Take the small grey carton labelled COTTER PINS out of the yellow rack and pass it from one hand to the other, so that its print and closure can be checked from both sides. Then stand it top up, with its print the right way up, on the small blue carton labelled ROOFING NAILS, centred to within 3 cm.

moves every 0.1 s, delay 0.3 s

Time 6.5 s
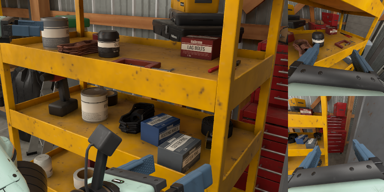C519 R516562349567507574573476436094e427521346 L425527482597507522522504402094e316535417

hold
L506502497
L514504492500499500500
L528508485499498501500
L540512478499496502500
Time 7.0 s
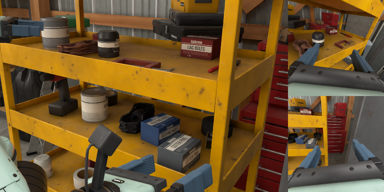C519 R516562349567507574573476436094e427521346 L425527482597507522522504403094e316535417

L549515472498495502500
L554518468498494502500
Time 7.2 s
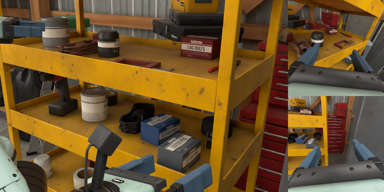C519 R516562349567507574573476436094e427521347 L427528481597507523522504403094e316535417

L556520465498493502500
L556522464498493503500
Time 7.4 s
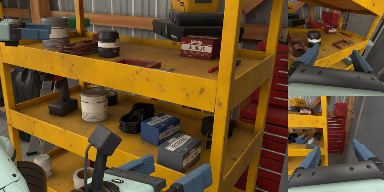C519 R516562349567507574573476436094e427521347 L434530478597508525524503403094e317534418

L555524463498492503500
L552526463497492503500e547476530
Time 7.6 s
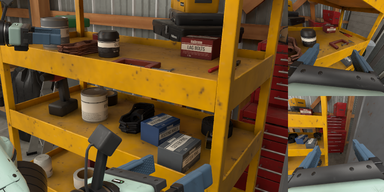C519 R516562349567507574573476436094e427521347 L443532472596510528528502404094e320532421

L550530463497491503500
L547533464497491504500
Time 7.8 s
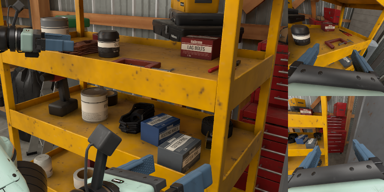C519 R516562349567507574573476436094e427521347 L453536467594512532532502405094e324529426

L546537466497490504500
L544540467497489504500
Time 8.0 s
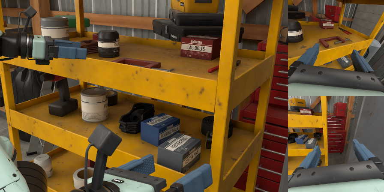C519 R516562349567507574573476436094e427521347 L462540461592514536536501407094e331525431

L544543469497487504500
L544544470497486504500
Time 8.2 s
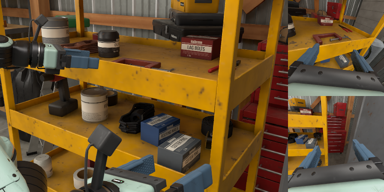C519 R516562349567507574573476436094e427521347 L469546455590517540541500409094e341521436

L545545472497485504500
L546546475497484505500
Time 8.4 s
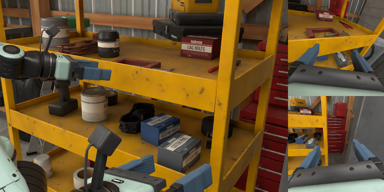C519 R516562349567507574573476436094e427521347 L477553450587520546547499412094e354518443

L548547478498484504500
L549547481498483504500
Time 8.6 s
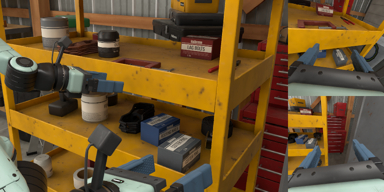C519 R516562349567507574573476436094e427521347 L484560445582523552554499416094e372519451

L548547485498484504500
L547547490497485504500
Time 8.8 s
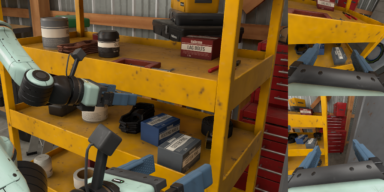C519 R516562349567507574573476436094e427521347 L492567441577526559561498421094e391523454

L543546496497487504500
L538544502497490503500
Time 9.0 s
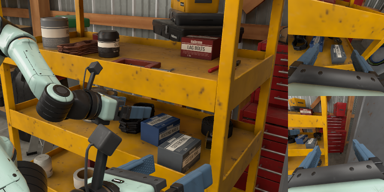C519 R516562349567507574573476436094e427521347 L500574438570528565568499427094e407529451

L531540508497493503500
L526537512497496502500
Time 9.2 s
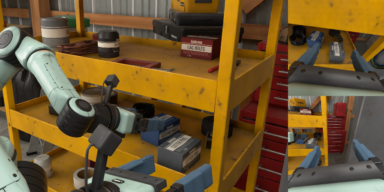C519 R516562349567507574573476436094e427521347 L508582436563531571575500433094e420536447

L519531514497498502500
L513523512
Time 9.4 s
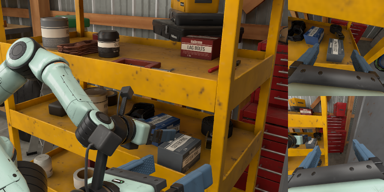C519 R516562349567507574573476436094e427521347 L514589437558534574579500438094e428542443

L508514509499500501500
L504507505
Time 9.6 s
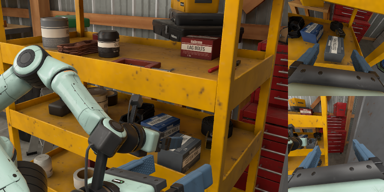C519 R516562349567507574573476436094e427521347 L518595439556536575580500440094e433547442

hold
hold
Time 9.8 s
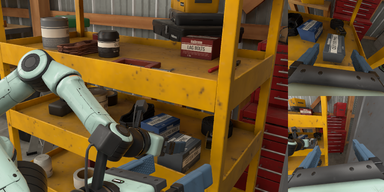C519 R516562349567507574573476436094e427521347 L520599441555537575580500440094e435550443

hold
L504507505499500501500
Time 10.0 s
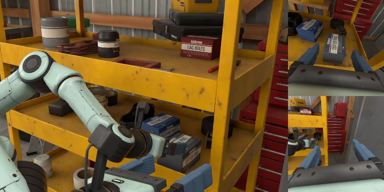C519 R516562349567507574573476436094e427521347 L521600442555537575580500440094e435551443

L507514510498499501500
L512523516497499502500
L514526518
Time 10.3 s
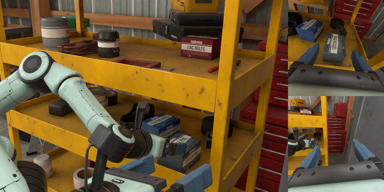C519 R516562349567507574573476436094e427521347 L521600442555537575580500440094e435551443

L513526518497500502500
L512523517
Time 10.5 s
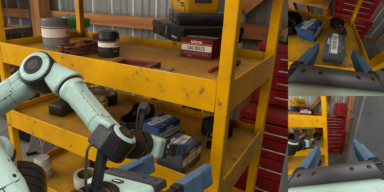C519 R516562349567507574573476436094e427521347 L522602443555538574580500441094e436552444

L511521515498500501500
L510519514498500501500
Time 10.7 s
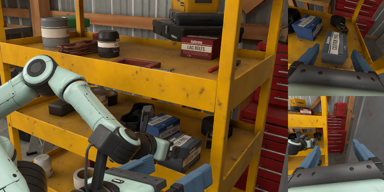C519 R516562349567507574573476436094e427521347 L524606446554540574581500441094e437554445

L509517511
L507513509499500501500
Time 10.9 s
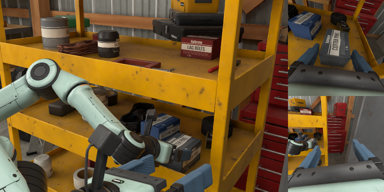C519 R516562349567507574573476436094e427521347 L526610448554542573581500441094e438557446

hold
L502504503
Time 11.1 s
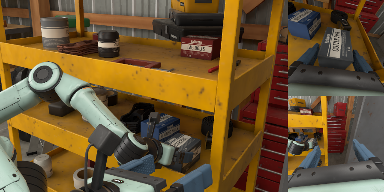C519 R516562349567507574573476436094e427521347 L527613451553543573581500441094e439559447

hold
L500500501500500500460
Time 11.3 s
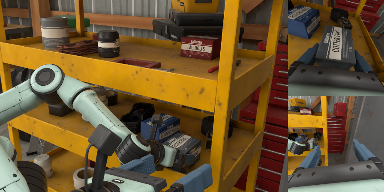C519 R516562349567507574573476436094e427521347 L529616453553543573581500441094e440561447

L500500501500500500460
L500500500500500500460
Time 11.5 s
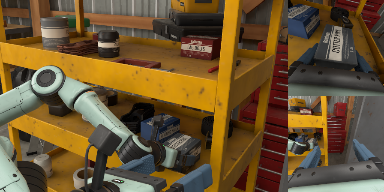C519 R516562349567507574573476436094e427521347 L529617453553544573581500441094e440561447

L500500500500500500490
L500500500500500500490
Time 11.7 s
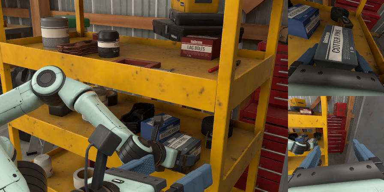C519 R516562349567507574573476436094e427521347 L529617453553544573581500441089e440561447

L500500500500500500490
hold
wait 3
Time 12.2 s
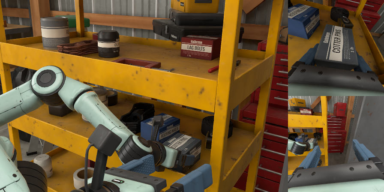C519 R516562349567507574573476436094e427521347 L529617453553544573581500441089e440561447

L499490499501502499500
L498480497501504497500
L495469494502507494500
R499500501500499500500 L493465491503509493500
R499504507500496500500 L490466488503513494500
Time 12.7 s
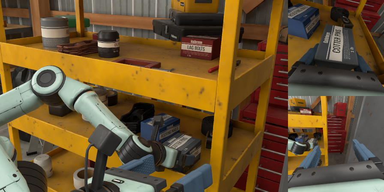C519 R516562349567507574573476436094e427521347 L529617453553544573581500441089e440561447

R499508514501492501500 L489470486503515495500
R499514523501487501500 L487475484501518498500
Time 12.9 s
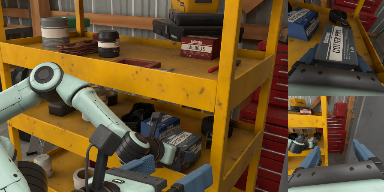C519 R516562349567507574573476436094e427521347 L529612453557542571579499438089e438558449

R498517529501484502500 L485480483501520500500
R496520534501481502500 L484484482500523502500
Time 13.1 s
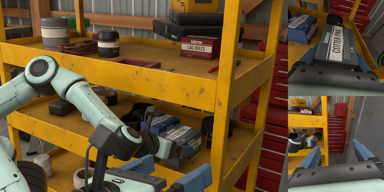C519 R516562349566507575574476437094e427521346 L527607451562539568574497433089e435554450

R495521536501480502500 L483487482500524503500
R493521536501479502500 L482490484500525503500
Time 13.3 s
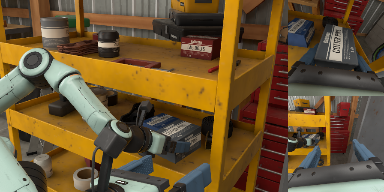C519 R516564352561507579578477442094e429521345 L525603448569537562568496426089e430549453

R493521536501478502500 L482491486500525503500
R492522535500478503500 L482493488501525503500
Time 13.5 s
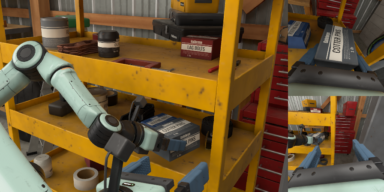C519 R515567358553507585584478450094e432521342 L523600445576538553558497419089e425545456

R491522535500479503500 L482493489501524503500
R490522534499479503500 L482495489501524503500
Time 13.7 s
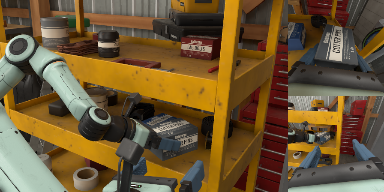C519 R514571364542507590589479460094e437522340 L520598443582539541546497411089e419542460

R489521534499479502500 L481495490501524503500
R490521533499479502500 L480496490502525503500
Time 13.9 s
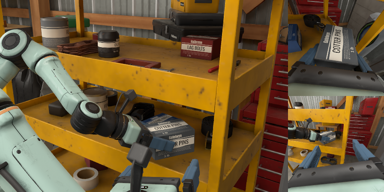C519 R513574369531507595594481471094e442523337 L517597440586541529533498405089e413539463

R490520532499479502500 L479497491502525502500
R490521532499479502500 L478498491502525502500
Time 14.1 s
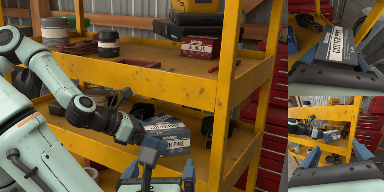C519 R512578375519508598597482483094e447524336 L514596439589543517519499402089e407537466

R490520531498479502500 L477499491502525502500
R490520531498479502500 L476499491503525501500
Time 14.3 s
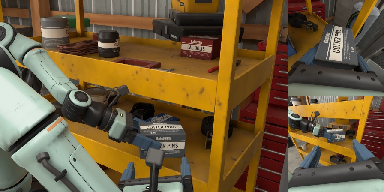C519 R510581380507508599598483494094e453525336 L511596437589544505505500400089e401535468

R491519530498479502500 L475500491503524501500
R492519529497479502500 L474501492503524500500
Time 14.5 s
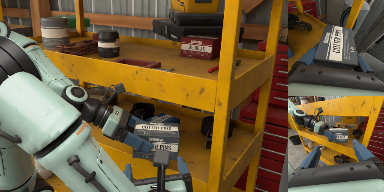C519 R508584386495508600599484506094e459526336 L508596435589546492491501400089e396534470

R493519528497479502500 L474501492502525500500
R494518527497479501500 L474501493502525500500
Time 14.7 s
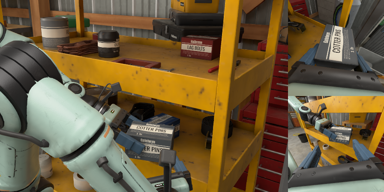C519 R507588391483509598597486518094e465528336 L504595434586547480477502403089e392534472

R496517527497479501500 L474501493502524499500
R497517526497479501500 L476501494502521499500
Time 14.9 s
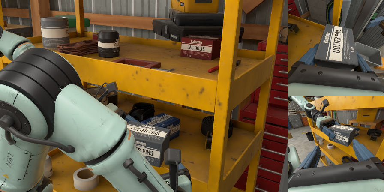C519 R505591396471510595594487530094e471530336 L500596432582548470463504407089e388535474

R498516525497480501500 L480501495501517499500
R500514522497482500500 L485500497500512499500
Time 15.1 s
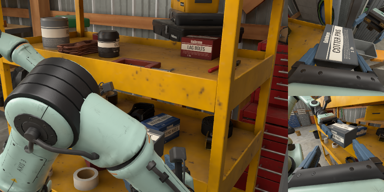C519 R504594400460511591590488542094e477533336 L495596431577549459450505413089e385537478

R501512519498484500500 L490500498500509499500
R502509514498488500500
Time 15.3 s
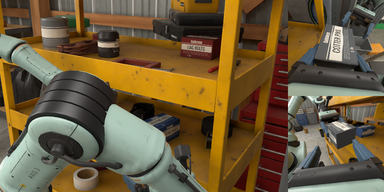C519 R503597404449512585585490552094e483537336 L491597430571550450439507421089e383539480

R501507510499491500500
hold
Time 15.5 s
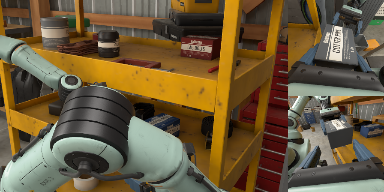C519 R503599408440513579578491562094e489542336 L488597429567550445433507426089e382540482

L500498500499500499500
hold
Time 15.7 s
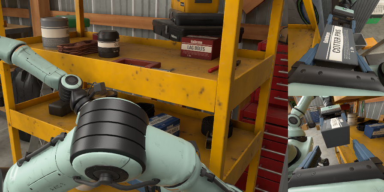C519 R503601411433514573573492568094e494545337 L487597429565550442430508429089e382541482

hold
hold
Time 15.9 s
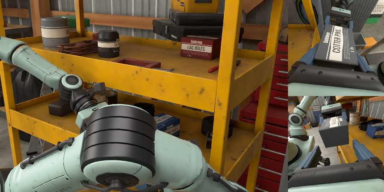C519 R504602412431514571570492571094e496547337 L487597429564550442430508429089e382541482

R495499505
R490498511
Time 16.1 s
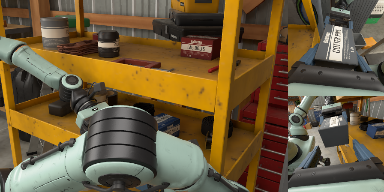C519 R504602412430514570570492571094e496547337 L487597429564549442430508429089e381541483

R485497516499500500500
R482497518e496488511
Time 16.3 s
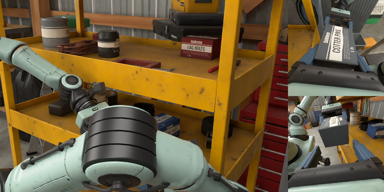C519 R504602412430514570570492571094e496547337 L487597429565549442430508429089e381541483

R482498519
R481498519
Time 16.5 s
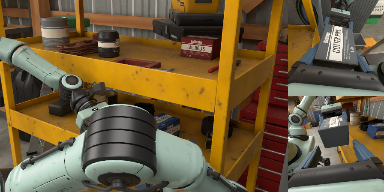C519 R503602413430514570570492571094e496547338 L487597429565549442430508429089e381541483

R481498519
R482498518
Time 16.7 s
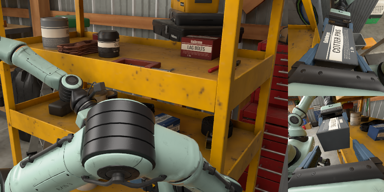C519 R500601416430515570570492571094e495545339 L487597429565549442430508429089e381541483

R485498515
R489499511
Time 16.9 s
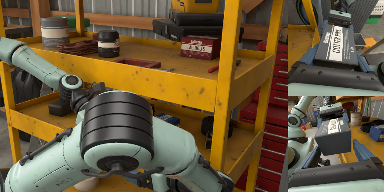C519 R497601419430515570570493571094e494543341 L487597429565549442430508429089e381541483

R493499506
hold
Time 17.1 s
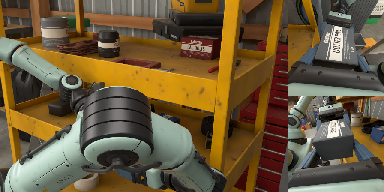C519 R494601422430515570570493571094e494542342 L487597429565549442430508429089e381541483

hold
R499500500500500500460
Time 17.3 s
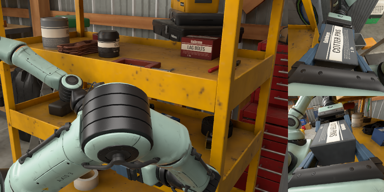C519 R491600425430515570570493571094e494542343 L487597429565549442430508429089e381541483

R500500500500500500460
R500500500500500500460
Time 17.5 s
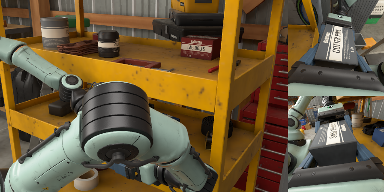C519 R491600425430515570570493571094e494541343 L487597429565549442430508429089e381541483

R500500500500500500490
R500500500500500500490
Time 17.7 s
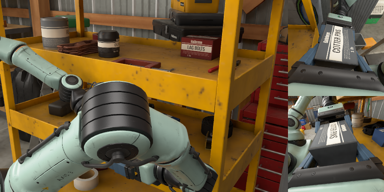C519 R491600425430515570570492571089e494541343 L487597429565549442430508429089e381541483

R500500500500500500490
hold
hold
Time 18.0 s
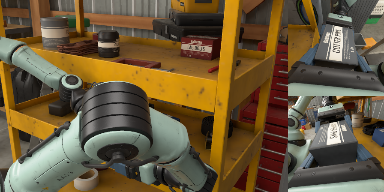C519 R491600425430515570570493571089e494541343 L487597429565549442430508429089e381541483

hold
hold
L500500500500500500514
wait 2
L499501500
L498496500
